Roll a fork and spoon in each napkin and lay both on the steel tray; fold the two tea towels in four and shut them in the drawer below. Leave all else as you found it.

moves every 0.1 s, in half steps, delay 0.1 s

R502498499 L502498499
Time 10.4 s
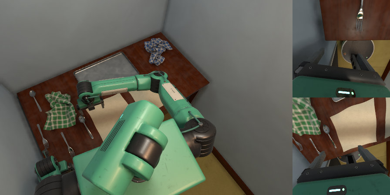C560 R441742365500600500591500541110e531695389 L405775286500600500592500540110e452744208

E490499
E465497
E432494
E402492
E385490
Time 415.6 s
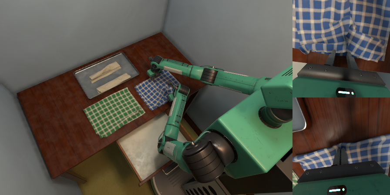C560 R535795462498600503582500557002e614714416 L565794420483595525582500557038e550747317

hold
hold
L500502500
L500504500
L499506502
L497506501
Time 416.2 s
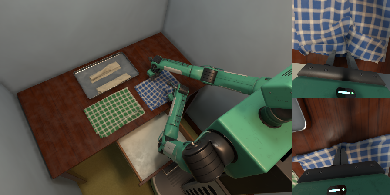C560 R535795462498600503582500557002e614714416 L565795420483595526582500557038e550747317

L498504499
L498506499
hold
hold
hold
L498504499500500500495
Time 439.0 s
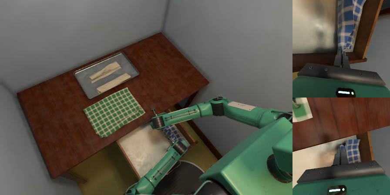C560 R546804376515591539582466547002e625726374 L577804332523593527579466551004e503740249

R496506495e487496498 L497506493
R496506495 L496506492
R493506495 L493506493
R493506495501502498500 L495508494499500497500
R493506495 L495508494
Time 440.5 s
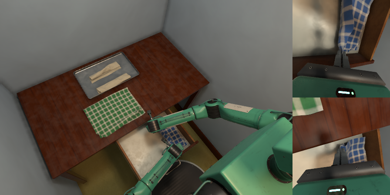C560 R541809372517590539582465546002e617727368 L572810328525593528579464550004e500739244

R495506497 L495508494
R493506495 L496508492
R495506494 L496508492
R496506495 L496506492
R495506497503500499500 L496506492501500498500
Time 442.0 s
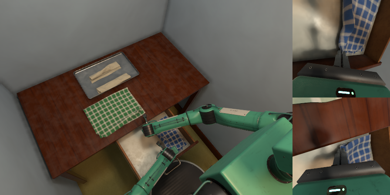C560 R535816369521589541581461544002e608727359 L566816325529591529577460550004e497737240

R496506495503502499500 L496506495
R496506495 L496508492499500497500
R495506494501500498500 L495508494
R495508497 L495506494501502498500
R493506495501500498500 L496506495501502498500
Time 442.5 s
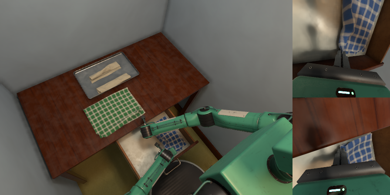C560 R534818368522588542581459543002e605727355 L564818324530591529576459549004e496736239

R495506497 L496506495501500498500
R495504494503500499500 L496506495501500498500
R496506495503500499500 L495506494502500497500
R495506497 L496506495
R495504497501500498500 L496506495
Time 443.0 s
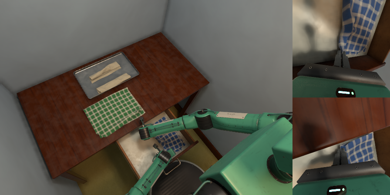C560 R532820367523587543580458542002e601727351 L562820323532590530576456548004e495735237

R495504494501500498500 L496506495499500497500
R496504495 L495506494
R498502496503500499500 L496504495501500498500
hold
hold
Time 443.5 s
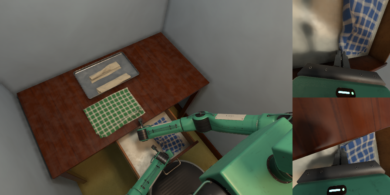C560 R530822366525586544580456542002e597726347 L561822322534589531575455548004e494734236

R502498501500500500510 L503498499500502500510
R502498501500500500507 L503498499500502500505
R501498498 L502498501500500500500
R501498498500500500497
hold
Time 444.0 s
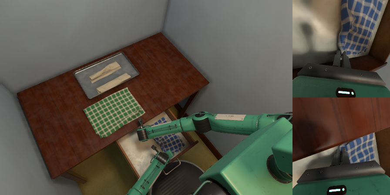C560 R530822366525586544580456542006e597726346 L561822322534589531575455548007e494734236

hold
R503498499500500500508 L502498501500500500508
hold
hold
L501500498
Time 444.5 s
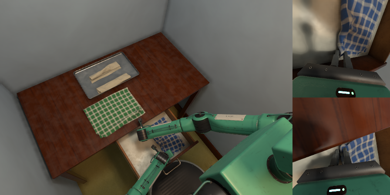C560 R530822366525586544579456542014e596726346 L561822322534589531575454548015e494734236

hold
hold
L503498499
hold
hold
R504498501 L504498501
hold
R504498501
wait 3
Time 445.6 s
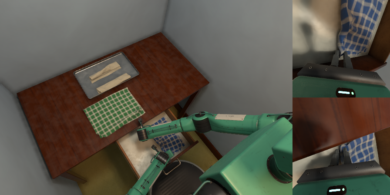C560 R530822366525586544579456542014e597726346 L561822322534589531575454548015e494734236

R499490494499500502500 L498490496499500502500
R495480489498500503503 L491482492498500503503
R491468484 L488470489499500504500
R491462484498498503500e509494526 L486464488498500506504
R493458488495498507500e518494537 L491460492497498508500
R499456494493498510504e528496544 L495458497497498512500
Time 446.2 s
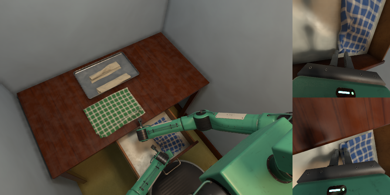C560 R528816363523588542580458543017e598726350 L559816320532590530576457548019e491732234

R503456499490498510500e534496545 L501454503495498514500
R505452503488496511500 L501452506496498517505
R507452505488496511500 L504454508496498517500e499502523
R507454505489496512504 L504456508496498517500
R508458506490496510500 L506458509497498515500
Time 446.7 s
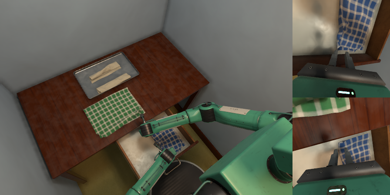C560 R529805363514593535582470548021e608725363 L558805320520594527580469551024e491732236

R509462508490498508500 L508462510498498513504
R510462514491498506500 L508464513499500512500
R509464518492498504505 L509464518499500512500
R510464524492500504500 L511464522500498510500
R510466528493500503500 L514464526500498510504
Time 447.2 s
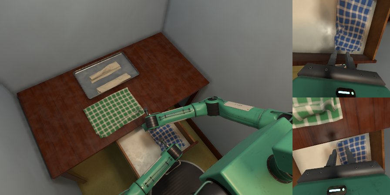C560 R530795366506596527583480553030e616724371 L559795324508596525583479553028e493733242

R511466534493498503500 L512468528500498510500
R510468538492498504504e519480532 L513468531500498510503
R508470542492500504500 L513470533500498510500
R508474542492500504500 L513474533500498510500e515502549
R509478540492498504500 L513480531500498510500
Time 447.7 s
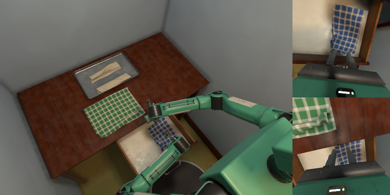C560 R532787375503598521583486554034e622720379 L562787331499597526583486554035e497736253

R506480541492498504503 L512482532502500508503
R507486539493498503500 L513488531502500508500
R506490538496500502500 L512490532500498507500
R506492538496500502500 L510492531501498506500
R506492541496500502500 L511492534502500504500
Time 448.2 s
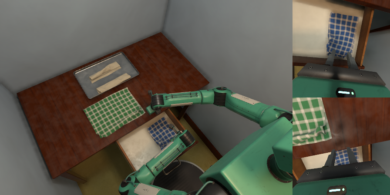C560 R534783386500599514582492556037e626717383 L565783340492596526583492555038e502737263

R506492541496500502500 L509494533501500506500
R505494539497500501500 L511494534501498506500
R505494542497500501500 L508494534501498506500
R505494542496500502500 L508494534502500504500
R505494542496500502500 L508494534502500504500e511494537
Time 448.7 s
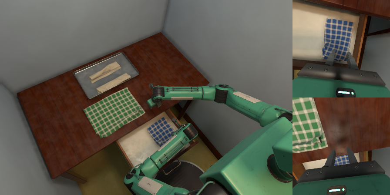C560 R535781398498599510583495556037e628714387 L568781350487595527583496556038e508737274

R502494543496500502500 L508496534501498506500e513492538
R501496544497500501500 L508496537501498506500
R501496544497498501500 L507496539
R499496543494498501500 L506496538502500504500
R501496544 L504496537502500504500
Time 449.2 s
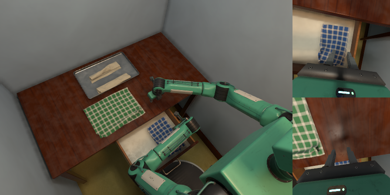C560 R535781409497600507582498557037e628712388 L569781360483595527582498557038e512736281

R501496537497500501500 L506498531502500504500
R502498526 L503498521
R500498510 L502498508
hold
hold
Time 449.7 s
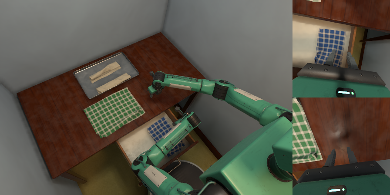C560 R535781417497600504582500557037e625709389 L570780367481594528582500557038e515735286

hold
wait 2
R499498497 L498498499
L497498498
hold
hold
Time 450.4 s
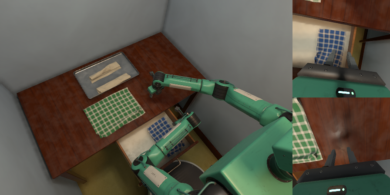C560 R535781417497600504582500557037e625709389 L570780367481594528582500557038e515735286

hold
B501502500
R499498497 B505509500
L499500497 B511518500
R495498497500500500500 L495500497500500500500 B517528500
B522537500
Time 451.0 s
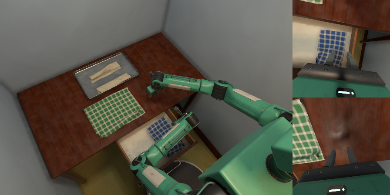C560 R530780417497600504582500557037e617709388 L565780366480594528582500557038e507735285

B526544500
B530550500
B533554500
B535559499
B536560499
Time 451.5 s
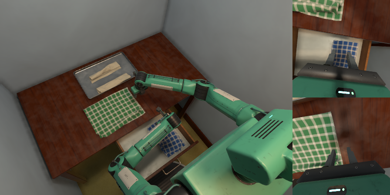C560 R504780415497600504582500557037e594709387 L539780365480594528582500557038e484735284

B536560500
B534557501
B532554500
B529549500
B525542500
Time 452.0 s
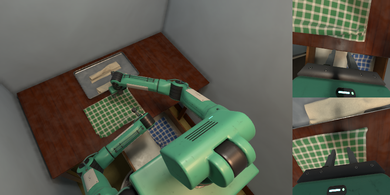C560 R466780413497600504582500557037e554709385 L500781362481594528583500556038e443735282

B520534500
B515525500
B510516500
hold
hold
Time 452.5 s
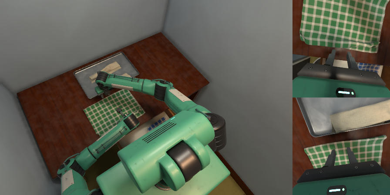C560 R449780412497600504582500557037e540709384 L484781361481594528583500556038e429735281

hold
hold
hold
hold
hold
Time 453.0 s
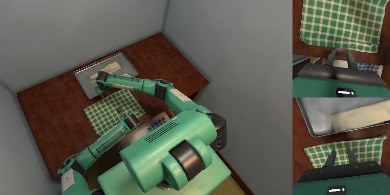C560 R450780412497600504582500557037e540709384 L485781361481594528583500556038e430735281

hold
hold
hold
hold
R501500498 L496500502
